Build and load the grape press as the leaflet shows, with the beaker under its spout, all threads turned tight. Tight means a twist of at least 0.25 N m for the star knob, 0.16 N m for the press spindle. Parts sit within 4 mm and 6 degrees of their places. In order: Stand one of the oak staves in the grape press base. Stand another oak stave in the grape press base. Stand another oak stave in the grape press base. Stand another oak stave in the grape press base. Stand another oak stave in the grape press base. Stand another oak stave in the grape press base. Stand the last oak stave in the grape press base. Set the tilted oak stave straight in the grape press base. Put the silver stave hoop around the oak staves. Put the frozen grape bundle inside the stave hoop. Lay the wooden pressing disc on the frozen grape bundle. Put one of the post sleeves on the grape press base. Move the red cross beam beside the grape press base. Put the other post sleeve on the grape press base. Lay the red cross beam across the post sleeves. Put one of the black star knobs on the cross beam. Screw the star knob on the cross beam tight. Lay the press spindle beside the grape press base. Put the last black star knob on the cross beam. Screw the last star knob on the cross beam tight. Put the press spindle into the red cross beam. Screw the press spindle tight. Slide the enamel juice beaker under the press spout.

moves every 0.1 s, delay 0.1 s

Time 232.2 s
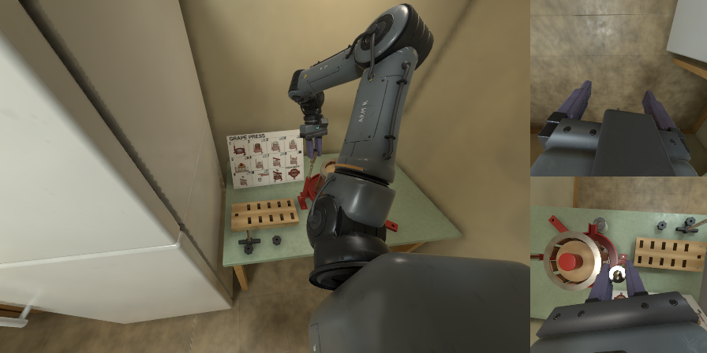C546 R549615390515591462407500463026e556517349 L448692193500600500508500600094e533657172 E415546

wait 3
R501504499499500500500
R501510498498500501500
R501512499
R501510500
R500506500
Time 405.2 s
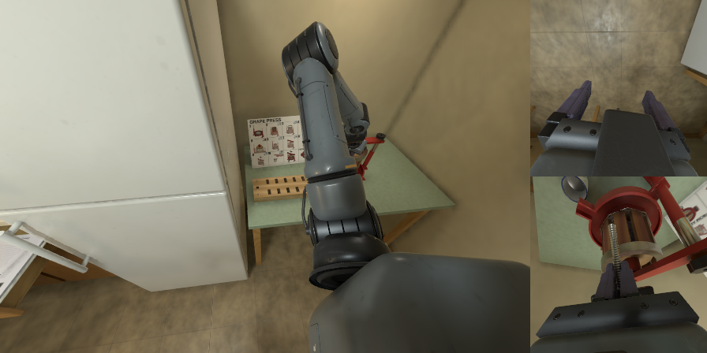C546 R599629414538579548422500562012e521523357 L449692193500600500508500600094e533657172 E415546

hold
hold
R501482501
R502465504502500499500e485491490
R506458513504500497500e479498494
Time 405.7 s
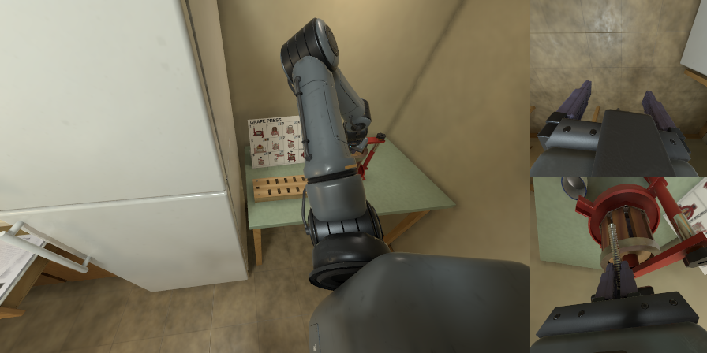C546 R599624415538579548422500562012e521522356 L448692193500600500508500600094e533657172 E415546

R510460522507500494500e479509502
R514467531510500492500e487514507
R517478537512500491500
R518488537512500490500
R516493533511500491500
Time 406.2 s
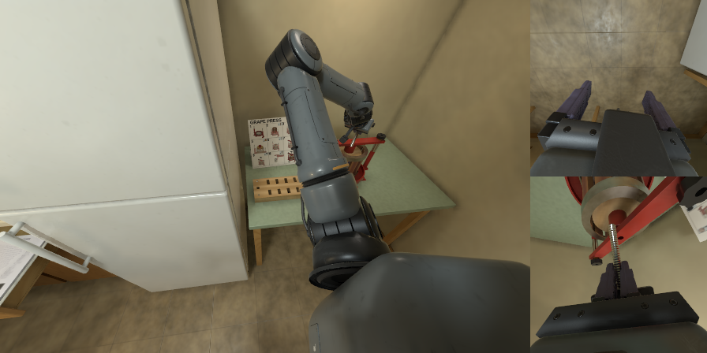C546 R606607430548564560422500562012e513526357 L448692193500600500508500600094e533657171 E415546

R511498524508499493500
R506499515506499496500
R503500506503500498500
hold
R500500500
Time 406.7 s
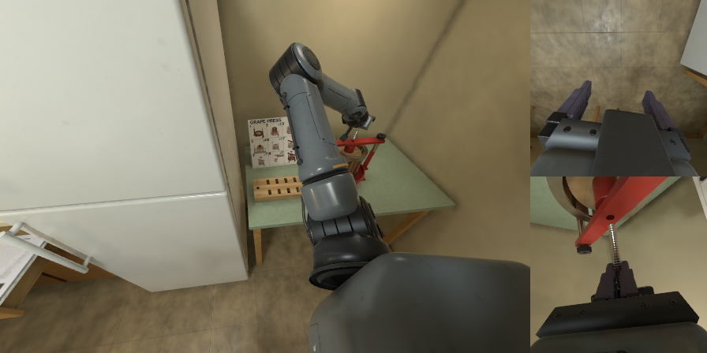C546 R610606439552553567421500562012e515532361 L448692193500600500508500600094e533657172 E415546

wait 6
R501500500
hold
hold
hold
R499505501499500501500
R498510502498500501500
